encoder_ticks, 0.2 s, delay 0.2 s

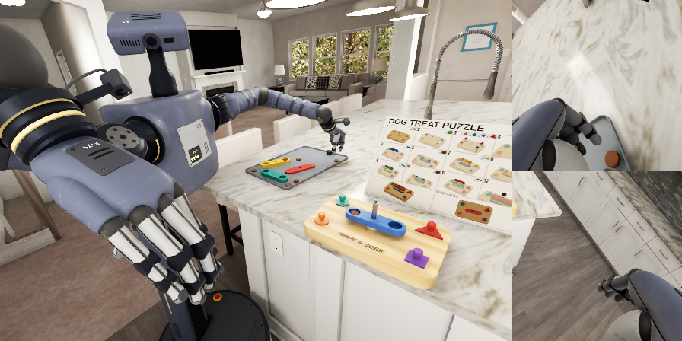R joints 45 124 -29 123 112 -58 14, 366 -439 1233, 0 0 -100, 100 0 0, 96, tips 15 -12 123, 21 106 124, 4 106 125, -13 107 122, -28 104 102. L joints 105 82 -121 93 53 -66 86, 493 598 984, 0 0 -100, -48 -88 0, 17, tips 14 -24 125, 15 -70 126, 6 -43 74, -10 -41 66, -21 -40 59. Torso joints 759. Base. Camera 540 -584 1409, -35 85 -40, 94 34 -9
2563,3461,1714,3442,3326,1390,2213,96,15,-12,123,21,106,124,4,106,125,-13,107,122,-28,104,102,3238,2980,677,3110,2647,1292,3024,17,14,-24,125,15,-70,126,6,-43,74,-10,-41,66,-21,-40,59,759,0,0,2048

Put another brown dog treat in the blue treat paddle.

2562,3461,1714,3442,3326,1390,2213,96,15,-12,123,21,106,124,4,106,125,-13,107,122,-28,104,102,3225,2985,678,3084,2647,1320,3009,18,15,-24,125,15,-69,126,6,-43,74,-10,-41,66,-21,-40,59,759,0,0,2048
